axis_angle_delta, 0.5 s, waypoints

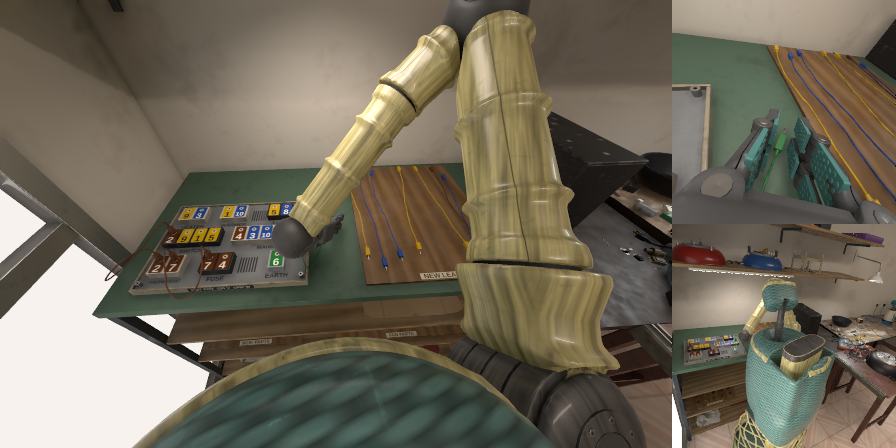R 571 -205 46, 57 -62 -54, -74 -67 0, 22. Base. Head -22 46. Camera 125 -31 528, 64 -26 -72, -38 -93 0

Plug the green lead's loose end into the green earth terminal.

position: 0.2 -0.7 -1.6
base: 0.0 0.0 0.0
head: 0.2 0.0
